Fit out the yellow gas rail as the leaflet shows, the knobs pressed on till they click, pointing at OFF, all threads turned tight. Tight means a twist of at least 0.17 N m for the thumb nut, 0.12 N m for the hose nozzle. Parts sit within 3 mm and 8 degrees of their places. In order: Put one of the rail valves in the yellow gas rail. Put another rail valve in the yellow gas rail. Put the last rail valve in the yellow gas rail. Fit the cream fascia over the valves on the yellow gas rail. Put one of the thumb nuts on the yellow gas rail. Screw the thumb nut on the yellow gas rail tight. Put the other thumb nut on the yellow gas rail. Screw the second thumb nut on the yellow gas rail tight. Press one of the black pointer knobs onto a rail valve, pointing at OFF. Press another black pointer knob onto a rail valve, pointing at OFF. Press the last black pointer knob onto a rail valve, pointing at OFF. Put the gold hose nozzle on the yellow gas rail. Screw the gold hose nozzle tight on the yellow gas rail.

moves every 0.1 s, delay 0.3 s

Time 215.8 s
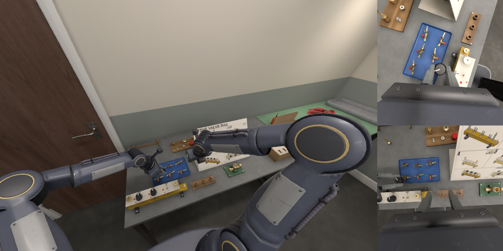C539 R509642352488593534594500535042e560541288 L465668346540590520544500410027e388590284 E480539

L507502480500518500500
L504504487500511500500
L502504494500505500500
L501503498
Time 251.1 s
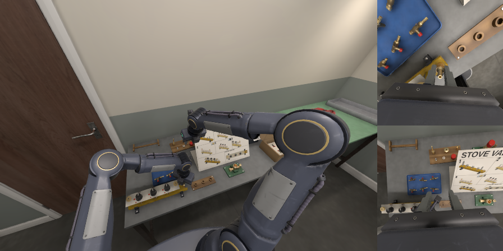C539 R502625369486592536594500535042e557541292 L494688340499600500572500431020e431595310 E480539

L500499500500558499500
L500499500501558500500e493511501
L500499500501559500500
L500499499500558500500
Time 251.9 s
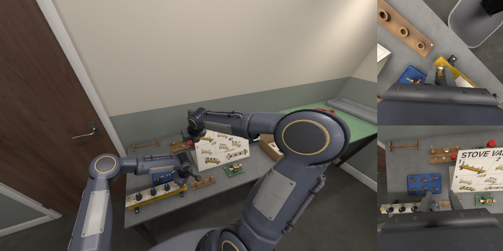C539 R502625369486592536594500535042e557541292 L494688340500600500420500440020e426603311 E480539

L500499499500558500500
L500499499500556500500
L500499499500538500500
L500499499500515500500
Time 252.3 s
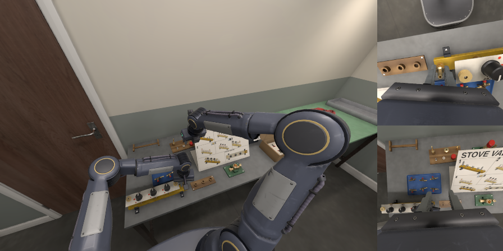C539 R502626369486592536594500535042e557541292 L494688340500600500401500513020e425607311 E480539

hold
hold
L500499499500500500508
hold
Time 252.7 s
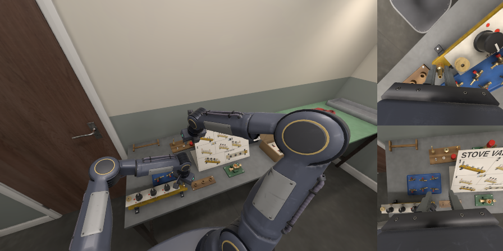C539 R502626369486592536594500535042e557541292 L494688340500600500411500546020e425607312 E480539

hold
hold
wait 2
L499499499500491500500e498504500
L499500499500469500500
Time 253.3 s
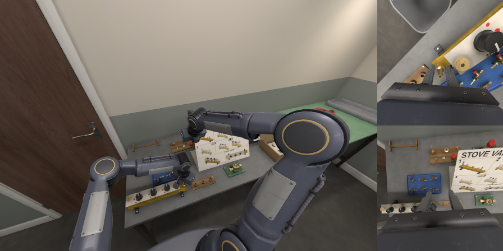C539 R502626369486592536594500535042e557541292 L494688340500600500411500546028e425607312 E480539

L499500499500450500500
L500499499501443500500e501493499
L500499499501443500500
L499499499500441500500
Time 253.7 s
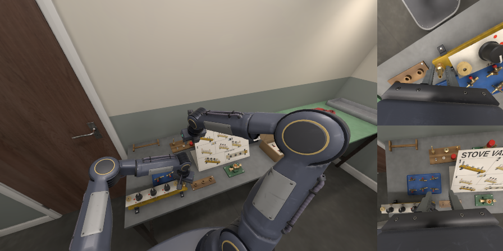C539 R502625369486592536594500535042e557541292 L494688341500600500400500495028e425606311 E480539

L499499499500441500500e502493499
L500499498500441500500
L500499499500442500500e503493499
L500499499500442500500
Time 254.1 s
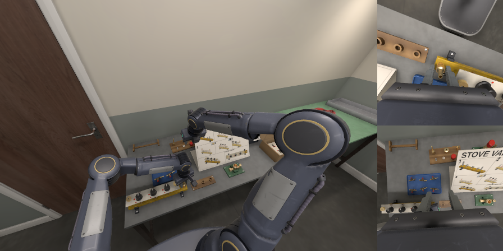C539 R502625369486592536594500535042e557541292 L494688341500600500432500427028e426603311 E480539

L499500499500443500500
L500499499500442500500e504492499
L500499499500443500500
L499500498500443500500
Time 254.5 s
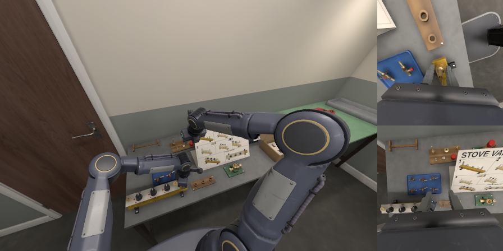C539 R502625369486592536594500535042e557541292 L494688340500600500512500401028e429598311 E480539

L500499499500442500500e505491498
L500499499500442500500
L499499499500442500500e506491498
L499499499500441500500
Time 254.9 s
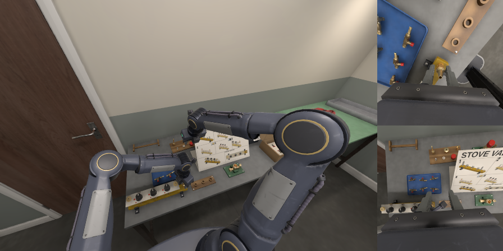C539 R502626369486592536594500535042e557541292 L494689340500600500589500454028e431594310 E480539

L500499499500442500500
L500499499500443500500e508490497
L500499499500442500500
L499499499500442500500e510489496
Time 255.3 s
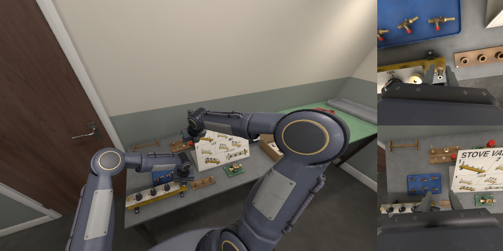C539 R502626369486592536594500535042e557541292 L494689340500600499596500529028e435589309 E480539

L500499499501442500500
L500499498501441500500e512489496
L500499499500452500489
L499500499500474500500
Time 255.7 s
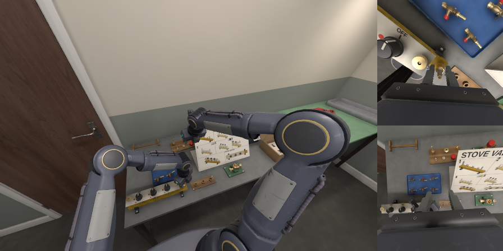C539 R502625369486592536594500535042e557541292 L494688340500600500539500592028e440584307 E480539

L499499499500492500500
hold
hold
hold
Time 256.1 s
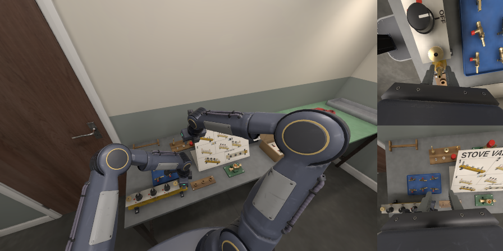C539 R502625369486592536594500535042e557541292 L494688340500600500495500600021e442581306 E480539

L500499499500509500500
L500499499500532500500
L500499499500551500500e487512505
L500499499500557500500
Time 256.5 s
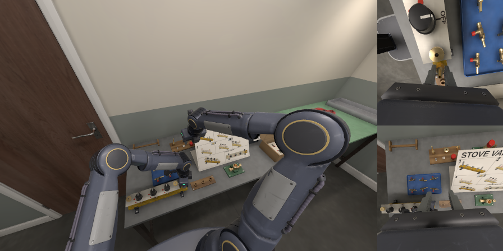C539 R502625369486592536594500535042e557541292 L494688340500600499500501600020e442582306 E480539

L500499499500558499500
L500499499500557499500e488515505
L500499499500559500500
L500499499500559500500
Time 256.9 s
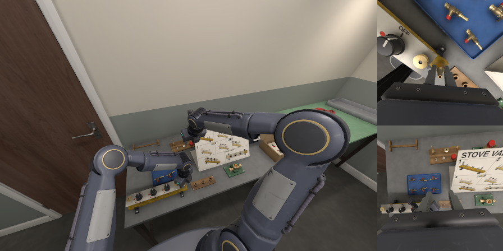C539 R502625369486592536594500535042e557541292 L494688340500600499572500570020e437587308 E480539

L500499499500559500500e490513503
L500499499500559500500
L500499499500558500500
L500499499500559500500e492513503
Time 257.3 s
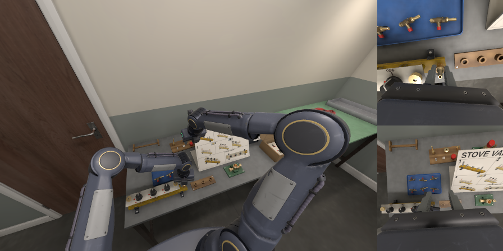C539 R502625369486592536594500535042e557541292 L494688340499600500598500479020e433592309 E480539

L500499499500559500500
L500499499500558500500
L500499499500558500500e494510501
L500499499500558500500
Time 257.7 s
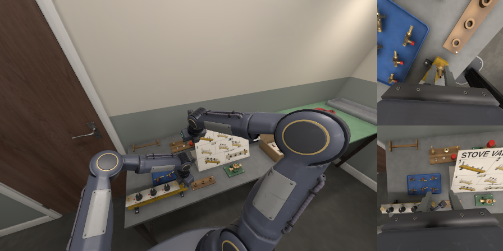C539 R502626369486592536594500535042e557541292 L494689340499600500555500417020e430597310 E480539

L500499500500557500500e494511501
L500499500500559500500
L500499500500559500500
L500499500500559500500e495510501
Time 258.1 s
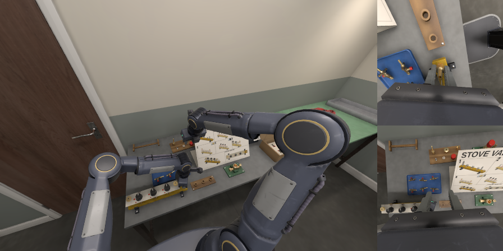C539 R502625369486592536594500535042e557541292 L494688340499600500473500404020e427601311 E480539

L500499500500557500500
L500499499500558500500
L500499499500559499500e497509501
L500499499500558499500
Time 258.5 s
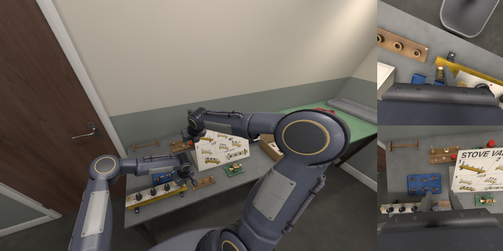C539 R502625369486592536594500535042e557541292 L494689340500600500409500459020e426605311 E480539

L500499499500549500500e496507500
L500499499500526500500
L500499500500508500500
hold
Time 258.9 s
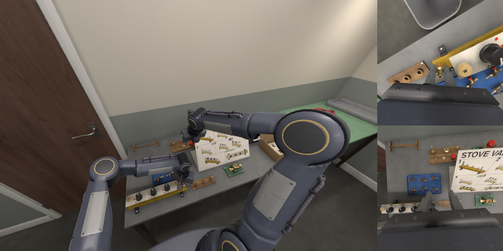C539 R502626369486592536594500535042e557541292 L494689340500600500408500539020e424608312 E480539

hold
L500499499500500500500
hold
hold
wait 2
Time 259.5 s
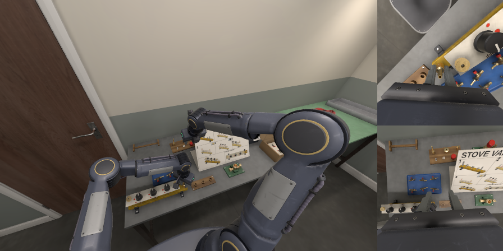C539 R502626369486592536594500535042e557541292 L494689340500600500411500546020e424608312 E480539

hold
hold
hold
L500499499500500500508
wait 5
L499500499500497500500
L499500499500478500500
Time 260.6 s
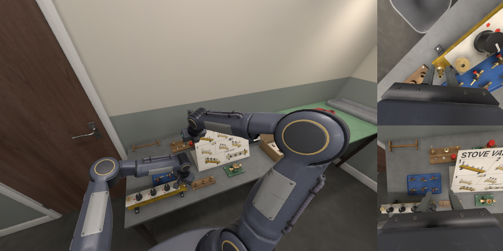C539 R502626369486592536594500535042e557541292 L494689340500600500411500546028e424608312 E480539

L499499499501456500500e502496500
L500499499501444500500
L500500499500442500500
L500499499500441500500e504494500
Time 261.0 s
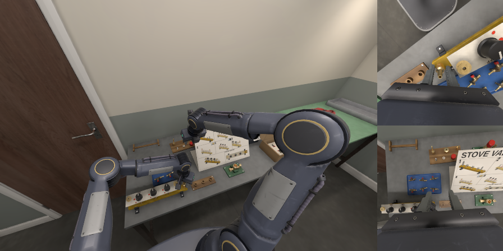C539 R502626369486592536594500535042e557541292 L494689340500600500400500504028e425607311 E480539

L500499499500443500500
L500499499500443500500e502494499
L499499499500441500500
L499499499500442500500e503493499
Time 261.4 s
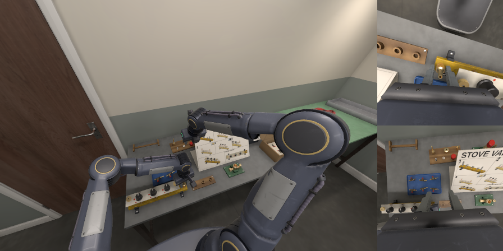C539 R502626369486592536594500535042e557541292 L494689340500600500433500426028e426604311 E480539

L500499499500442500500
L499500499500442500500e505491499
L500499499500441500500e505492499
L500499498500442500500
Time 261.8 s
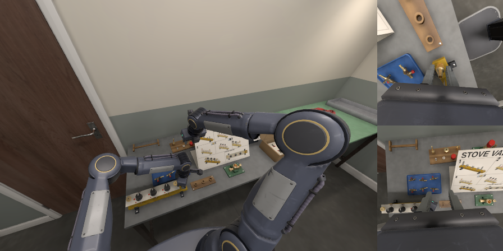C539 R502625369486592536594500535042e557541292 L494689340500600500514500401028e428600311 E480539

L500499499500441500500e506491499
L500499499500443500500
L499499499500443500500e506491498
L499499499500442500500
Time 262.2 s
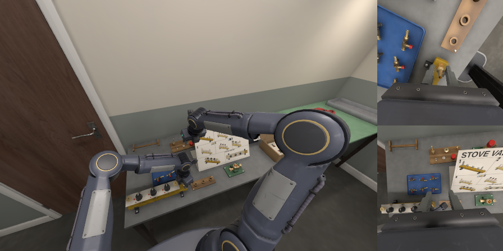C539 R502626369486592536594500535042e557541292 L494689340500600500579500438028e430596310 E480539

L500499498500441500500e508490498
L500499499500442500500
L500500499500442500500
L499499499500442500500e509490497
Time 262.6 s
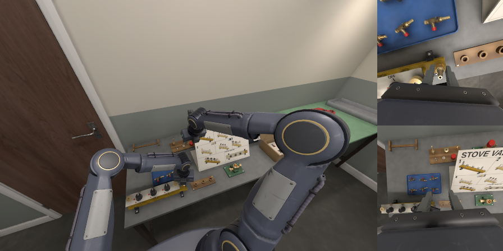C539 R502625369486592536594500535042e557541292 L494689340500600499598500521028e433591309 E480539

L499499499500443500500
L499500499500443500500
L500499499500445500472e512489496
L500498499500464500500
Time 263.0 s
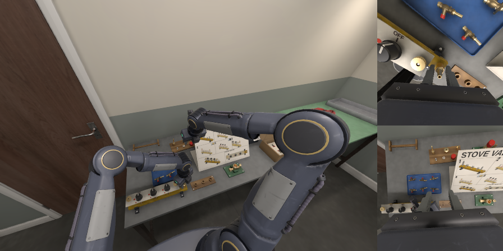C539 R502626369486592536594500535042e557541292 L494689340500600499547501588028e438586308 E480539

L500499499500487500500
hold
L499500499501500500500
hold
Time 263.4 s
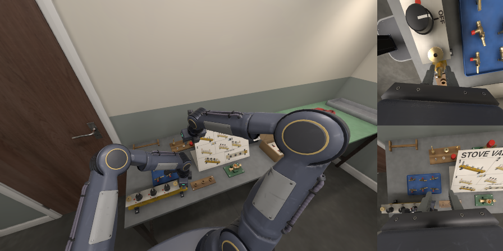C539 R502626369486592536594500535042e557541292 L494689340500600499495501600020e441582306 E480539

L499500499500503500500
L499500499500522500500
L499500499501544500500e489512505
L499500499500555500500
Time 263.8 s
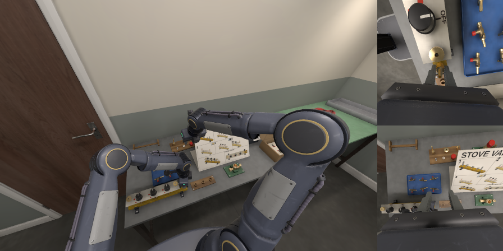C539 R502626369486592536594500535042e557541292 L494689340501600499496501600019e441582306 E480539

L499500499500558500500
L499500499501559500500e488514504
L499500500500558500500
L500500500500559500500
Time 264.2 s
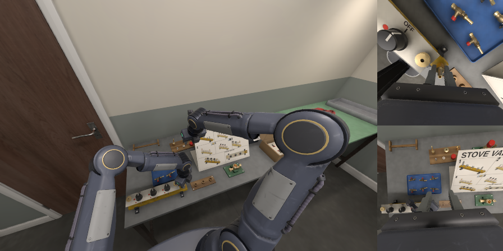C539 R502626369486592536594500535042e557541292 L494689340500600499566501575019e437587308 E480539

L500500500501558500500e491512503
L500500500500557500500
L500500500500557500500
L500500500500558499500e491512502
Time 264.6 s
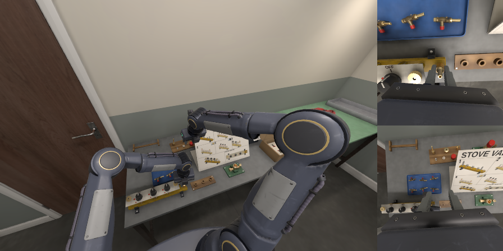C539 R502625369486592536594500535042e557541292 L494689340499600500600501498019e433592310 E480539

L500500500500559499500
L500500500500558500500e493512502
L500500500500557500500
L500500500500557499500e495511502
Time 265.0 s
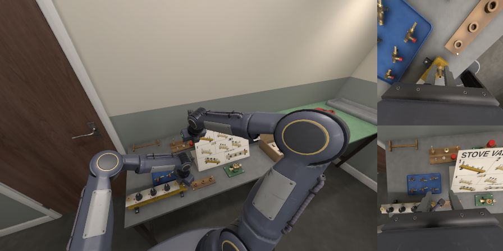C539 R502626369486592536594500535042e557541292 L494689340499600500554500416019e430597311 E480539

L500500500500559500500
L500500499500559500500e494511501
L500500499500558499500
L500500499500557500500
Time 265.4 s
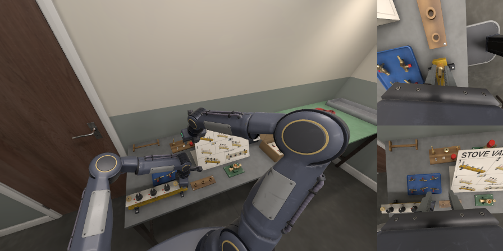C539 R502626369486592536594500535042e557541292 L494689340499600500471500404019e428601311 E480539

L500500499500556500500e497509501
L500500499500536499500
L500500499500514500500
hold
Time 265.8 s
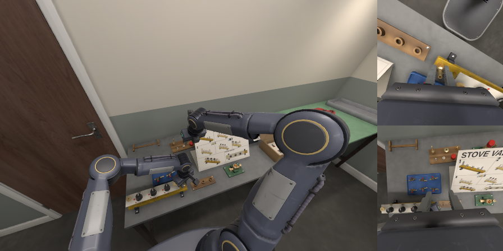C539 R502626369486592536594500535042e557541292 L494689340500600500411500454019e426604311 E480539

hold
L500500499500500500510
L500500499500500500508
hold
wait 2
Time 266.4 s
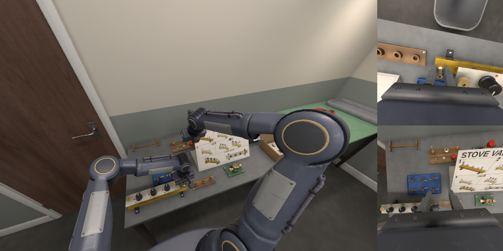C539 R502626369486592536594500535042e557541292 L494689340500600500409500459019e425605311 E480539

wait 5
L499499499
hold
L499499499
hold
hold
L500496499
L500492499
L500487499
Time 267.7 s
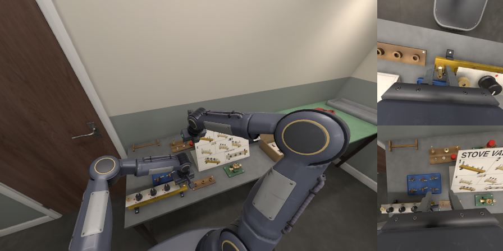C539 R502626369486592536594500535042e557541292 L493689340500600500409500459027e425605311 E480539

L500483498
L501480495501497499500
L504481491503493498500
L507486485504487497500e496489496
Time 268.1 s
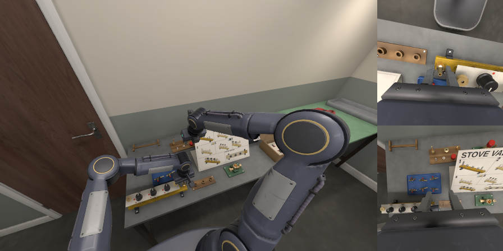C539 R502626369486592536594500535042e557541292 L494685340500600500409500459027e425602311 E480539

L509489480506481496500e496487495
L506488478507476495500e493484493
L500485479508474493500
L491477482508472491500
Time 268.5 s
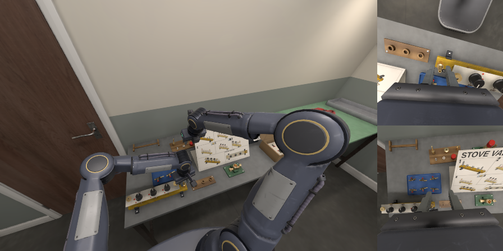C539 R502626369486592536594500535042e557541292 L496678336503600505416505446027e423596308 E480539

L483470485507472490500
L477466484506473490500
L475466481505476491500e469472468
L479470478503480491500
